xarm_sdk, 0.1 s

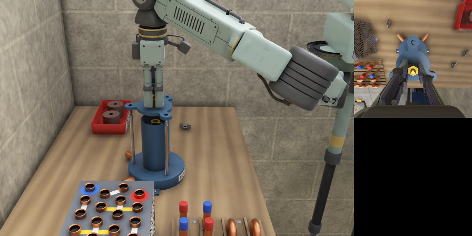R 675 133 218, 0 0 -100, 7 -100 0, 22. Base. Camera 563 933 568, 6 -89 -45, -100 -7 0
arm.set_servo_cartesian([674.7, 132.8, 218.1, 179.8, 0.0, 3.9])
arm.set_gripper_position(157)
base.move(0.0, 0.0, 0.0)

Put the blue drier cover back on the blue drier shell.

arm.set_servo_cartesian([674.0, 133.6, 214.8, 179.9, 0.0, 3.9])
arm.set_gripper_position(72)
base.move(-0.1, -0.2, 0.0)
